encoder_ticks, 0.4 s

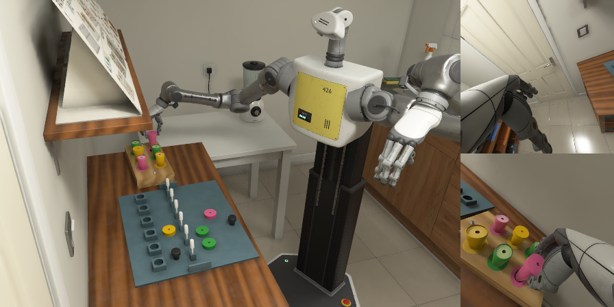R joints -17 48 34 99 53 -68 -1, 386 -743 1000, 1 1 -100, 95 -31 1, 41, tips 14 22 134, 27 79 135, 6 79 135, -11 47 60. L joints 29 93 12 117 91 -93 36, 509 483 1426, 0 0 -100, -100 0 0, 104, tips 9 10 133, 25 -112 135, 7 -113 135, -11 -113 131. Torso joints 880. Base. Camera 1328 794 1901, -60 -63 -49, -73 68 2
1858,2597,2431,3177,2654,1273,2031,41,14,22,134,27,79,135,6,79,135,-11,47,60,2381,3104,2184,3383,3084,989,2454,104,9,10,133,25,-112,135,7,-113,135,-11,-113,131,880,0,0,2048

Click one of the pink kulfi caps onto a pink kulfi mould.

1859,2596,2429,3176,2654,1275,2030,26,16,47,128,24,66,132,7,67,131,-11,47,60,2380,3104,2185,3383,3083,989,2454,104,9,10,133,25,-112,135,7,-113,135,-11,-113,131,880,0,0,2048
